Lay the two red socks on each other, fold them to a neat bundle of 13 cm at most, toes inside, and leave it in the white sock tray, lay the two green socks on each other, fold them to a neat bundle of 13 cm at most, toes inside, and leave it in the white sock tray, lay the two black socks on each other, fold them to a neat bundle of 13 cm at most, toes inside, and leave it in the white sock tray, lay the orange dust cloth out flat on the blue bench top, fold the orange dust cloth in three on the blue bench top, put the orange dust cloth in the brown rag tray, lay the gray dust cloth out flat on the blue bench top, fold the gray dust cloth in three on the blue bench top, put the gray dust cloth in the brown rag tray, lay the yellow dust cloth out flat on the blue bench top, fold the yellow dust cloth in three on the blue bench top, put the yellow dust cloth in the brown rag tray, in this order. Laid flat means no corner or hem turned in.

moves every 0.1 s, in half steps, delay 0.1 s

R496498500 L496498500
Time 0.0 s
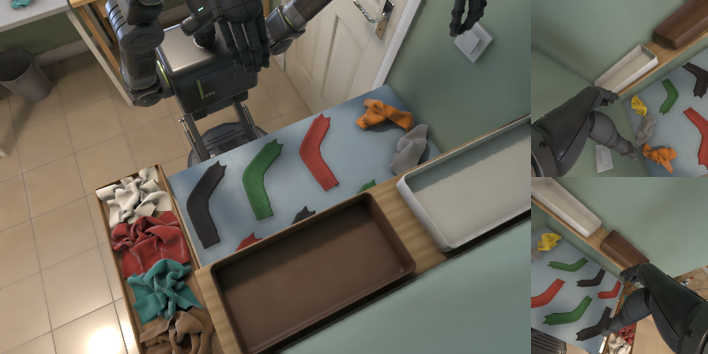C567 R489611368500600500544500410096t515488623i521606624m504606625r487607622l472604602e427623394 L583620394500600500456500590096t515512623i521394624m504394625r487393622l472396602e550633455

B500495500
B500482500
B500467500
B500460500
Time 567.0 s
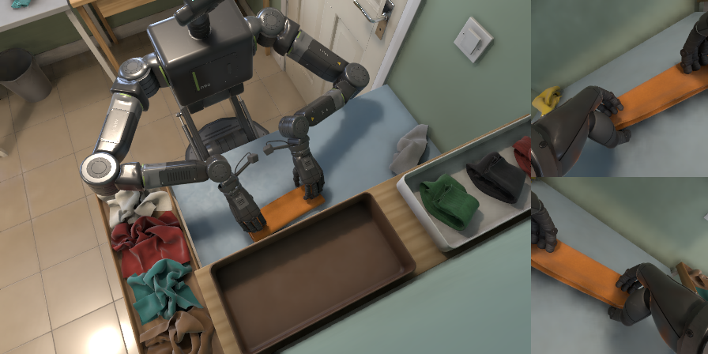C567 R486754327521598494549484414041t515518624i521575625m504575625r487575622l472577610e386696341 L523754350495598479448516584041t515481625i521425626m504425625r488424622l472423609e566726438

Rr499499500
Ri500499499
hold
Rt500503500i500496500m500497500r500497500l500498500 L500500500t500497500i500504500m500503501r500503500l500503500
R500502500t500505500m500495500r500495500l500496500 Lt500494500i500506500m500505500r500505500l500505500
R500502498i500496500 L500500498i500506500m500505500r500505500l500505500
R502502496t500504500i500495500m500495500r500495500l500496500 L500502498498500500500t500495500i500506500m500506500r500505500l500505500
R502502498500500500500t500504500i500495500m500495500r500495500l500495500 L500502498t500495500i500507500m500505500r500505500l500505500
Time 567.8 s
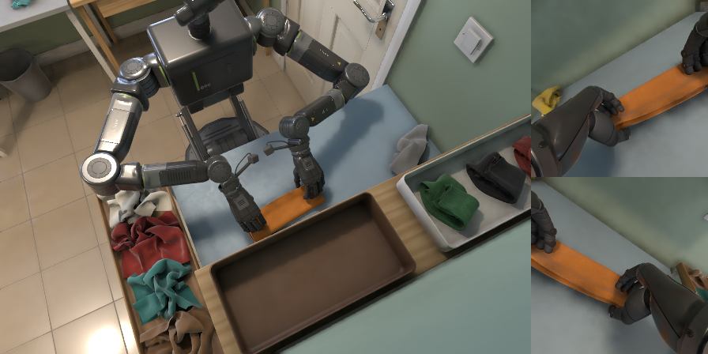C567 R486754327521598494549484414034t515523624i521571625m504571625r487572622l472574610e386696341 L523754349495598479448516584031t515476625i521430626m504429625r488428622l472428609e566726438

R500502498i500495500m500495500r500495500 L500502498t500495500i500507500m500505500r500505500l500505500
R500502498498502498500t500504500i500495500m500495500r500495500l500495500 L500500498500498500500t500495500i500507500m500505500r500505500l501505500
R500502498t500504500i500494500m500495500r500495500l500494500 L500500498498498500500t500495500i500508499m500505500r500505500l501505500
R500502498498500498500t500504500i500495500m500495500r500495500l500494500 L500502498t500495500i500508499m500505500r500505500l500505500
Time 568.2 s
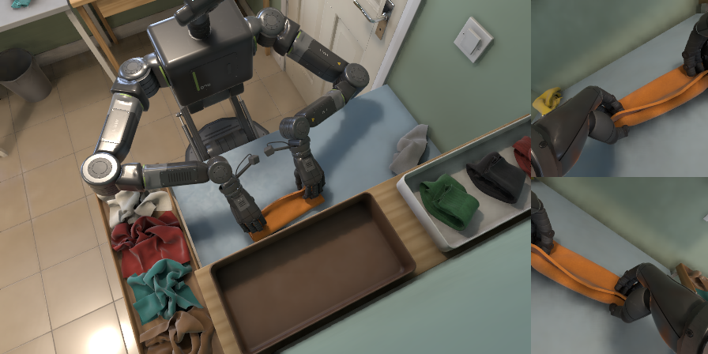C567 R487754326522597493548482414024t515527624i521565626m504566625r487566622l472568610e386697341 L524754348496597477447517583020t515471625i521437626m504435625r488434622l472434609e566727437

R500502498t500504500i500494500m500495500r500495500l501494500 L500502498498500500500t500495500i500508499m500505500r500505500l500505500
R500504498498500498500t500504500i500494500m500495500r500494500l501494500 L500502498498500498500t499494500m500505500r500506500l500505500
R502504498496502498500t499504500i500494500m500495500r500494500l500494500 L500502498496500498500t499494499i499507499m500505500r500506500l500505500
R502504498496502498500t499505500i500493499m500495500r500494500l500494500 L500502498496500498500t499492499i499507499m500505500r500506500l500505500
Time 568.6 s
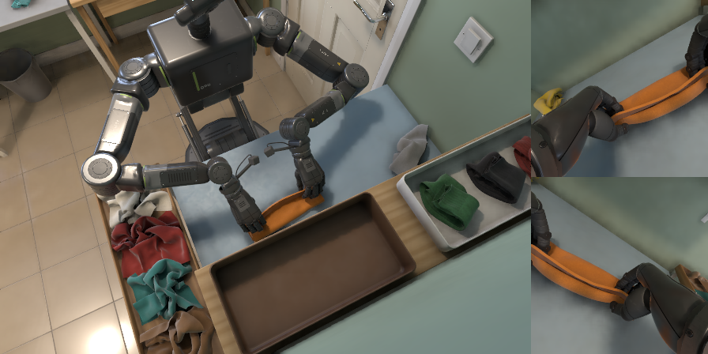C567 R487754325523597491548481414016t516530624i521560626m504561625r487562622l473561610e386697341 L524754348497597475447519583012t516468625i522443626m504439625r488438622l472440609e566727437

R500504500496502498500t499506500i500492499m500495500r500494500l500494500 L502502498494500497500t500493499i500507499m500505500r500506499l500505500
R500504500496502498500t500506499i500493499m500495500r500494499l500494500 L502504498494498497500t500496499i500503499m500506500r500506499l500505500
R500504500496500498500t500508499i500493499m500495500r500493499l500494499 L500504498i500502499m500506500r500506499l500505500
Rt500503499i500492498m500494500r500493499l500495499 Lm500507499r500505500l500505500
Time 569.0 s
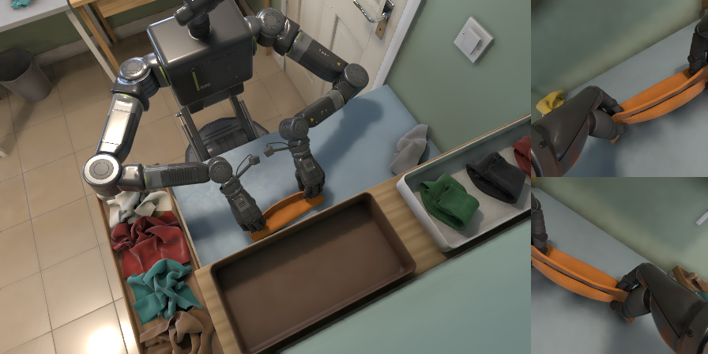C567 R488754324525596487546476415009t515532625i521555626m504556626r487555622l472553610e387698341 L525754347499596471447524581008t515468626i522445626m504445626r488445622l472447609e566728438

Ri500497499m500494500 L500504500500500500500t500494499i499503499m500503499r500506500
Rm500496499r501494500 L498504502t501483495i499509497m500504497r500506500
Rt501517495i499492497m500497498 Lt502471490i499514495m501507496
Rt502528490i498485494m501494496 Lt504464484i499519492m501509495
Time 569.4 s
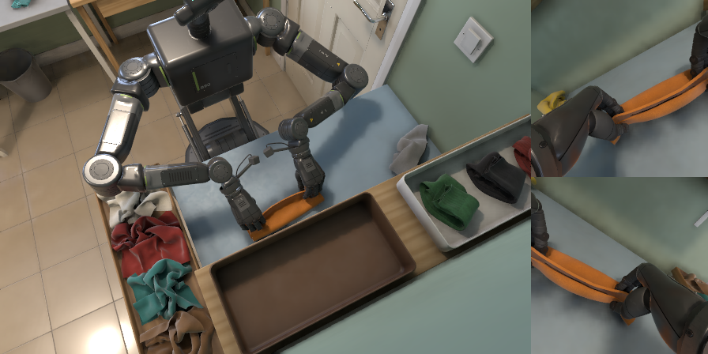C567 R488753324526596486547475415008t515530625i522554626m504553626r487550623l472549609e387698341 L525754346500596471447525581006t515467626i521446626m504446626r487450623l472451609e566728438

Rt503536485i498481492m501492495r501494497 Li498518492r501506497
hold
hold
Lm501510495
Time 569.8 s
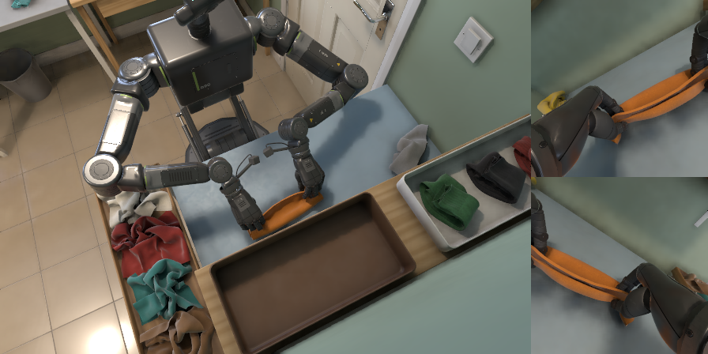C567 R488753324526596486547475415005t515534625i520554626m504553625r487548622l472549609e387698341 L525754346500596471447525581003t516465625i523447626m504446626r487453621l472451609e566728438

Ri500480492 Lt502467485
Rm501491496
R498504502i500480491 L500502502
R498502500t504534485i500480491 L500500502
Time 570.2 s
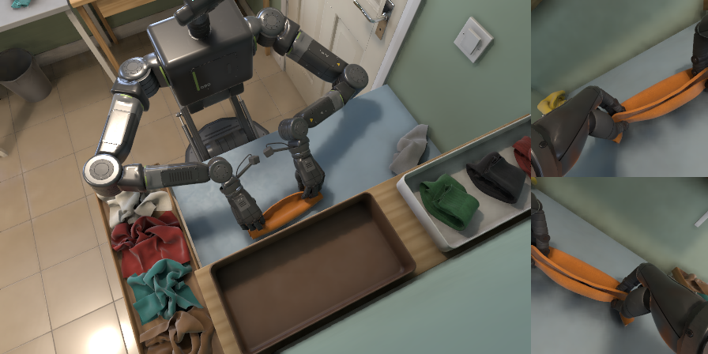C567 R488753324526596486547475415005t515534625i519553626m504553625r487547622l472549609e387698341 L525754346500596471447524581003t517465625i525447626m505446626r487454621l472451609e566728438

R498498500504500502500 L500496500502500500500
R500492498 L500490498504500502500
R500486498 L500484498
R500480498502500500500 L500478498502502502500e502482496
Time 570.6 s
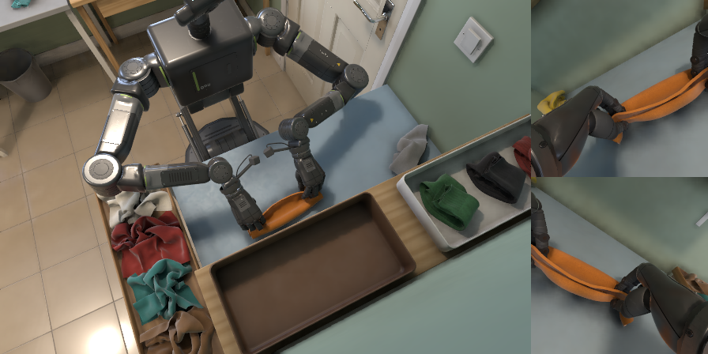C567 R488753323525596488547477415005t516534625i523553626m505553626r488546621l472549609e387697341 L525753346499596473447522582003t517465625i525447626m505446626r488455620l472451609e566727437

R500476500504500500500 L500476500
R500474500 L500474500502500500500
R500476500502500502500 L500476500
R498472498502500502500 L500474498502500502500
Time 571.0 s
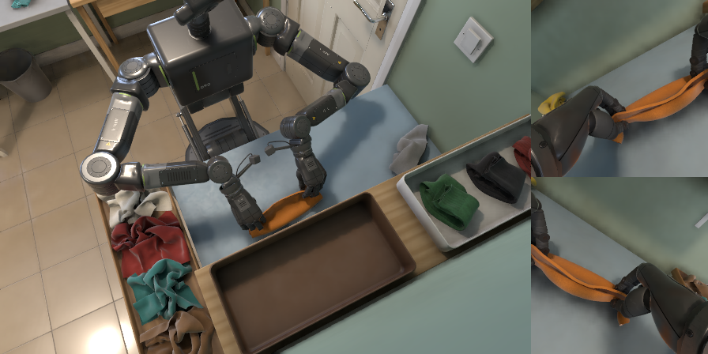C567 R488749323524596490547479414005t516534625i523553626m505553626r488545621l472549609e387694341 L525748346498596474447521582003t517465625i525447626m505446626r488456620l472451609e566724436

R498470500 L500472498502502502500
R496470502502500500500 L498468498
R496468502502500502500 L498466498502502500500
R496466500502502502500 L496466498504502500500
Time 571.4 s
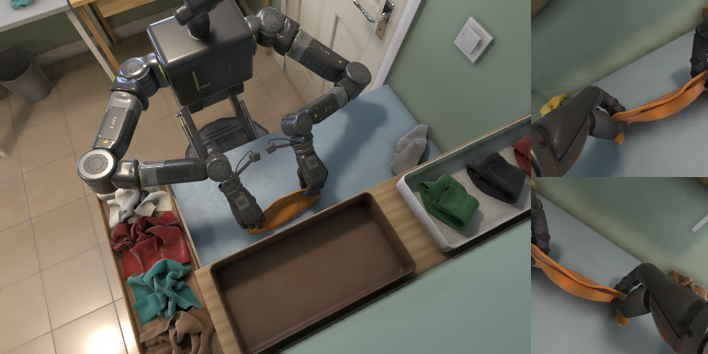C567 R488744323523597491548481414005t516534625i523553626m505553626r488545621l472549609e386692341 L525744345497597475447520583003t517465625i525447626m505446626r488456620l472451609e566722435

R498464498 L498466498
R498466500502500500500 L496466498502502502500
R496472500502500500500 L498470500
R496476502 L498476500
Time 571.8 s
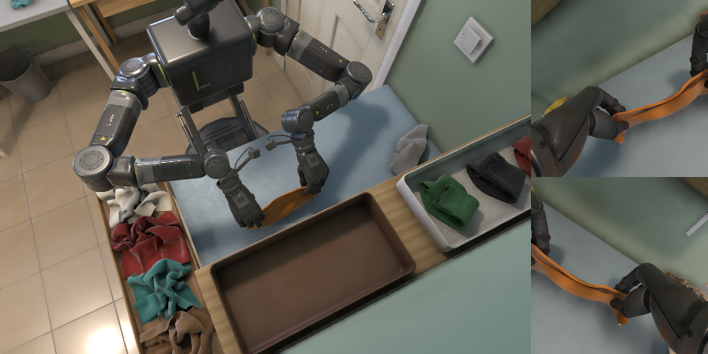C567 R488738323522597492547482414005t516534625i523553626m505553626r488545621l472549609e386688341 L525737344496597477448518584003t517465625i525447626m505446626r488456620l472451609e566718432

R498484502 L498484500
hold
hold
hold
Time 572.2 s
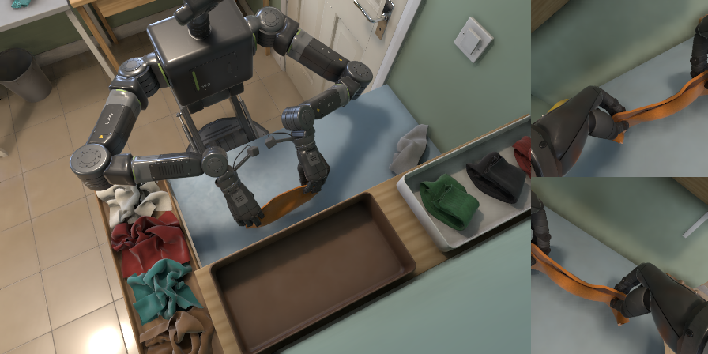C567 R487735322522597493547483413005t516534625i523553626m505553626r488545621l472549609e385687342 L525734344495597477448517584003t517465625i525447626m505446626r488456620l472451609e566717431

hold
R496484502500502500500 L496484502500502500500
R492468503 L494468501e499478490
R488448503 L490448499
R486440502 L486440500500502500500
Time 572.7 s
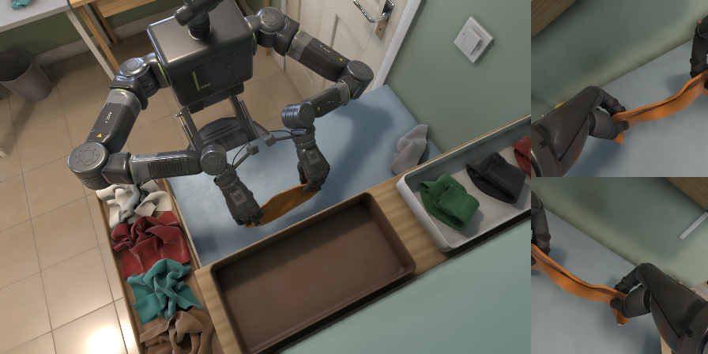C567 R486731323522597492546483413005t516534625i523553626m505553626r488545621l472549609e385685342 L524731344495597477449517584003t517465625i525447626m505446626r488456620l472451609e566715431

R484432502500502500500e491464509 L484434500
R484432502e491460511 L486434500
R486432502500502502500e491468509 L488432499500502498500
R486430502e493470509 L486430499500504500500
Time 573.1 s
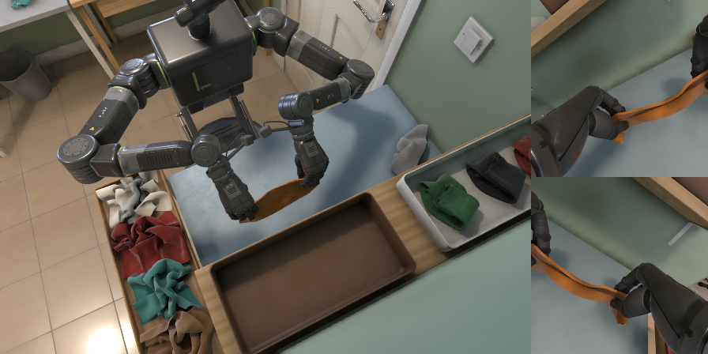C567 R483718323522597492545483413005t516534625i523553626m505553626r488545621l472549609e382679344 L521718344495597477450517585003t517465625i525447626m505446626r488456620l472451609e564709426

R485434504500502500500 L488434501
R485434504500504500500 L488432501500502500500
R485434504 L486434500
R485432504 L488432499500502500500
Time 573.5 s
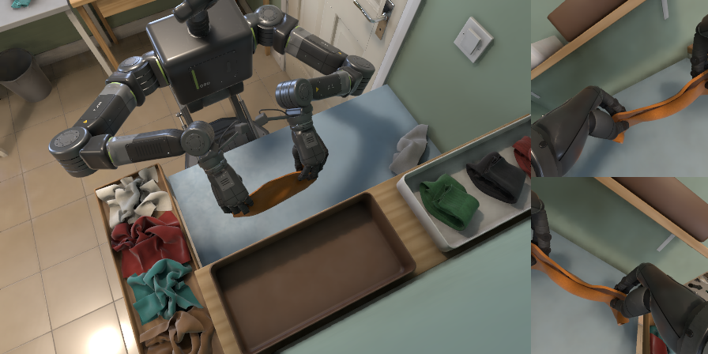C567 R480703323522597492543483412005t516534625i523553626m505553626r488545621l472549609e380672346 L519703343495597477451517586003t517465625i525447626m505446626r488456620l472451609e561699422

R485432504500502500500 L488432501500504500500
R485432504 L488432503
R485432504500504500500 L486432502498502500500
R485432504 L488434503498502500500
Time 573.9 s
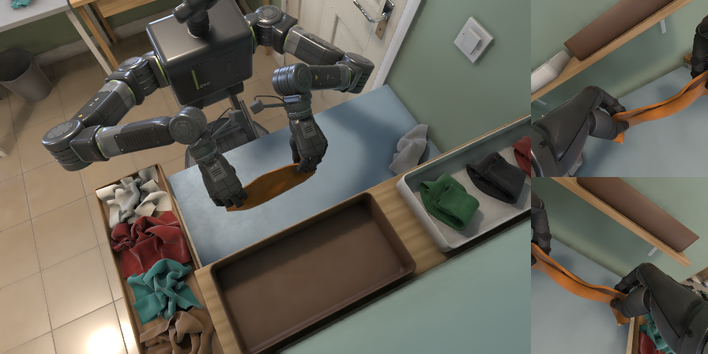C567 R477690324522597492542483411005t516534625i523553626m505553626r488545621l472549609e379667348 L516690343494597477453517587003t517465625i525447626m505446626r488456620l472451609e558691418

R487438505 L488436503500504500500
R487444507500502500500 L490442503e490450497
R491454505e501478512 L492456501e494452503
R494466503 L496468502e497466506
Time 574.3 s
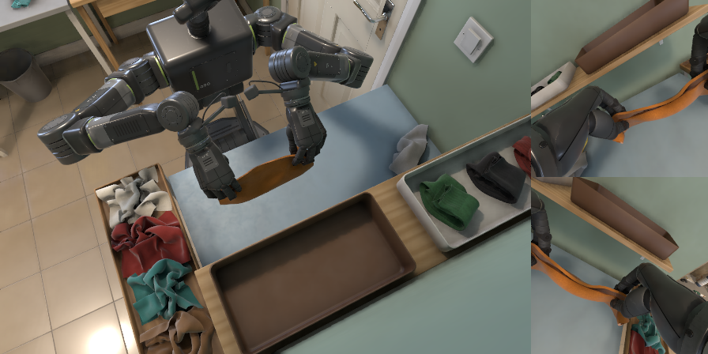C567 R475680324521597492541483410005t516534625i523553626m505553626r488545621l472549609e379663350 L514680343494597478454517587003t518465625i525447626m505446626r488456620l472451609e556682417

R498478504 L496478504498502500500e498480504
hold
R500498502
hold
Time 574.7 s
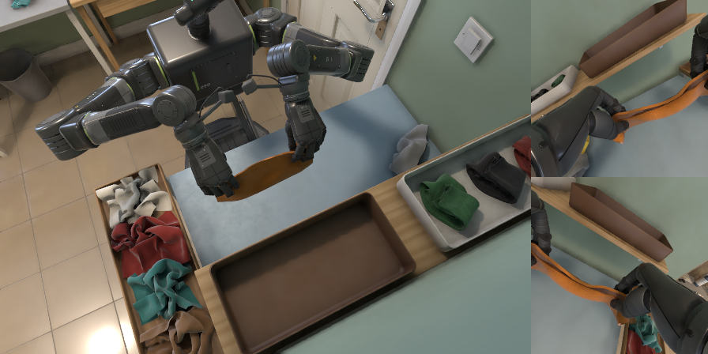C567 R475677324521597491541483410005t516534625i523553626m505553626r488545621l472549609e379661351 L514677343494597477455517588003t518465625i525447626m505446626r488456620l472451609e555680417

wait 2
R500494504 L500494504
R498484504e502496498 L500484504e492496495
R497470506498500500500e504486498 L500470504e488488495
R497456506e504474502 L497458506e484478498
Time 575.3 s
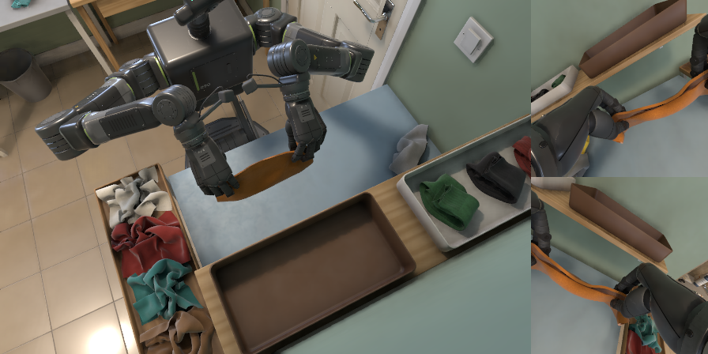C567 R475676324521597491541483410005t516534625i523553626m505553626r488545621l472549609e379661351 L514676343494597477455517588003t518465625i525447626m505446626r488456620l472451609e555679417

R499450506e506466505 L497450506e484468500
R500442504e507460507 L500442504e482462500
R500442502e507458507 L502442502e482460500
R500444500e505456507 L500444502498500498500e484458502
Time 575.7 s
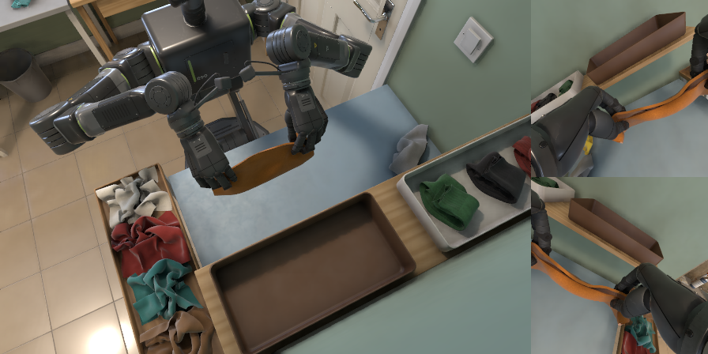C567 R474667325522597491541482410005t516534625i523553626m505553626r488545621l472549609e380654352 L513667344494597477455518588003t518465625i525447626m505446626r488456620l472451609e552673417

R502448500e505456507 L500448502e485458504
R500450502e503456508 L500450502e487458505
R500454504e501460506 L502454500e490462503
R500456502e501460506 L500456500e490462503
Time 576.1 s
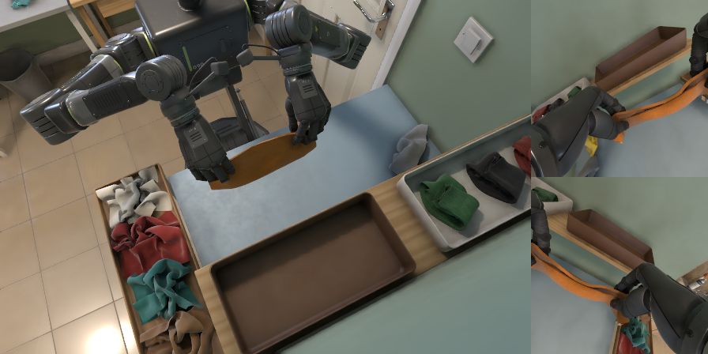C567 R474656325522597491541482410005t516534625i523553626m505553626r488545621l472549609e381645354 L513656344495597477455518587003t518465625i525447626m505446626r488456620l472451609e549665418

R502456502e502460504 L500456502e490462503
R500456502e502458504 L500456502e492462503
R500450502e504456504 L500452502500500502500e490460501
R500452500e504458504 L500452502e490460501
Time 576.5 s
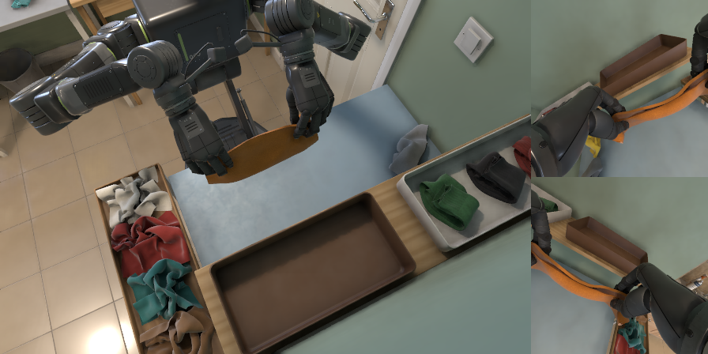C567 R474647325522597491541482410005t516534625i523553626m505553626r488545621l472549609e381637355 L513647343494597477455518587003t518465625i525447626m505446626r488456620l472451609e547657418

R502458500e504462502 L502458502e492464499
R502458502e504462502 L502458502e492464499
R502458502e504462502 L500458502500500500500e490464497
R500460502e502464500 L500460502e490468497
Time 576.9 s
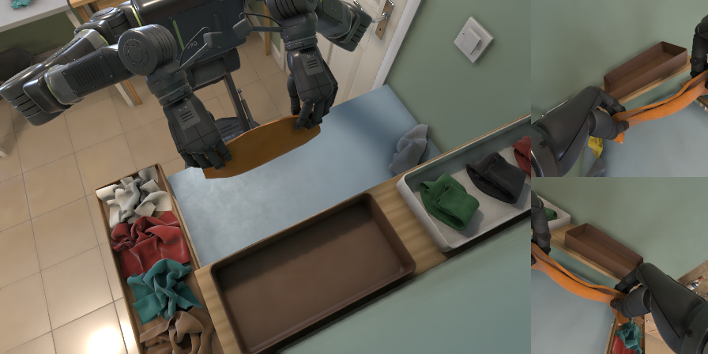C567 R475639324522597491541483410005t516534625i523553626m505553626r488545621l472549609e382629355 L514639343494597477455518587003t518465625i525447626m505446626r488456620l472451609e545649419

R500456502e502462500 L500456502e490466495
R500456502e504462498 L500456502e490466495
R500462502e502464498 L502462502e492470495
R500472502e500472496 L502472502e493480493
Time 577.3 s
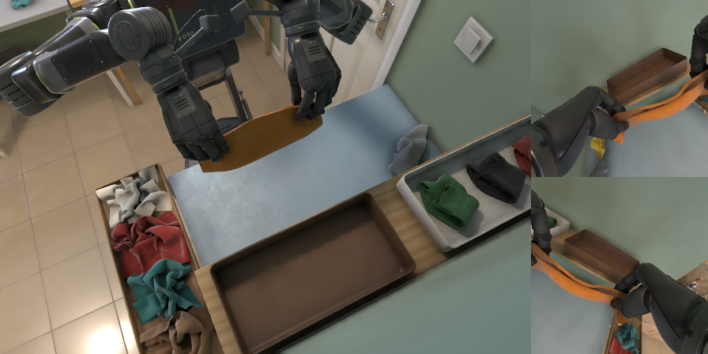C567 R475630324522597491541482410005t516534625i523553626m505553626r488545621l472549609e382620355 L514630343494597477455518587003t518465625i525447626m505446626r488456620l472451609e543641418

R500484502e502486496 Le491494493
hold
hold
L500494504500500500500
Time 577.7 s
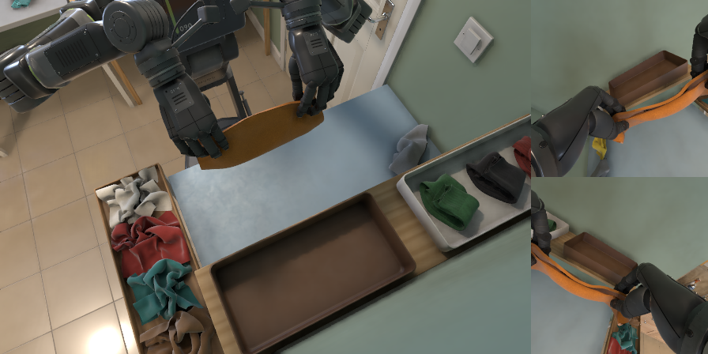C567 R475628324521597491541483410005t516534625i523553626m505553626r488545621l472549609e382618355 L514628343494597477455518587003t518465625i525447626m505446626r488456620l472451609e543641417

R499494506500500500500
hold
hold
B501500500
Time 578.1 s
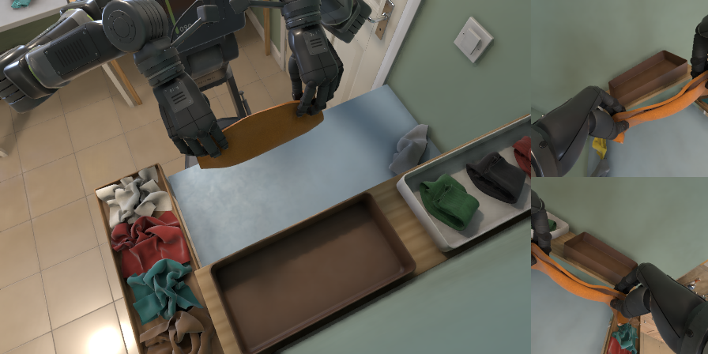C567 R475627324521597491541483410005t516534625i523553626m505553626r488545621l472549609e382618355 L514627343494597477455517587003t518465625i525447626m505446626r488456620l472451609e542641417

B508497500
B520491501
B531487502
B536485502
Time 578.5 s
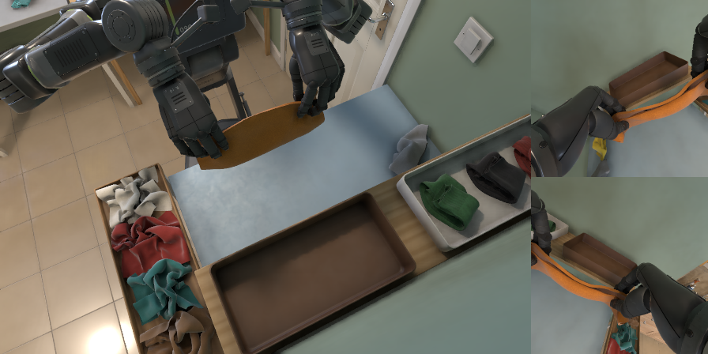C567 R475626321521597490541482411005t516534625i523553626m505553626r488545621l472549609e383618347 L514627339494597477455518587003t518465625i525447626m505446626r488456620l472451609e543641409

B532486501
B521491500
hold
hold
